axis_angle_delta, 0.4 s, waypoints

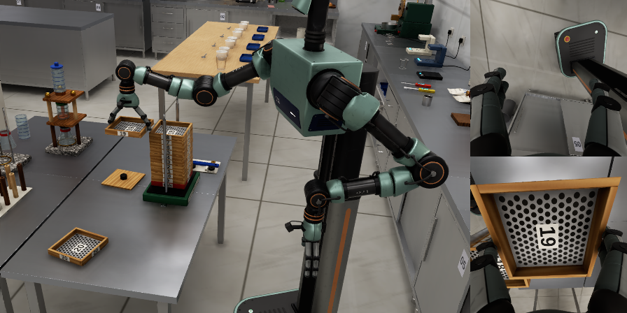R 612 -448 342, 0 0 -100, 90 -43 0, 126, tips 0 -84 140, 12 81 142, -12 81 142. L 124 281 162, 0 0 -100, -27 -96 0, 126, tips 0 75 145, 12 -74 147, -12 -74 147. Base. Camera 696 1293 1085, -26 -85 -45, -96 27 4

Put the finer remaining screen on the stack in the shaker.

right position: -6.8 -5.8 0.0; rotation: -0.15 -0.15 0.98 0.8; thumb: 0.0 2.8 0.9; index: 0.0 -2.5 0.8; middle: 0.0 -2.4 0.8
left position: 0.0 0.0 0.0
base: 0.0 0.0 0.0
